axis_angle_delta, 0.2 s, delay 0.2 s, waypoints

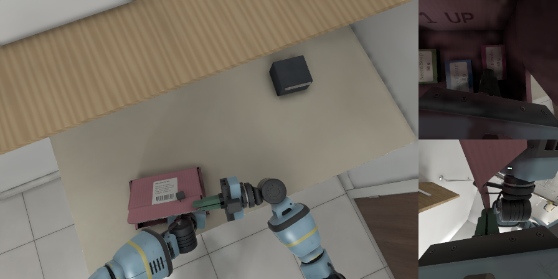R 565 -90 233, -2 100 1, -81 -1 -58, 2. L 581 -62 33, 42 -12 -90, -26 -97 1, 0. Base. Camera 538 -111 1069, 24 -5 -97, -19 -98 1

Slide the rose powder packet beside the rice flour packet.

right position: 0.1 0.0 -0.1; rotation: -0.89 -0.37 -0.26 1.1; gripper: 0.0
left position: 0.1 0.7 -0.3; rotation: -0.25 -0.46 -0.85 0.3; gripper: 0.0
base: 0.1 0.0 0.0
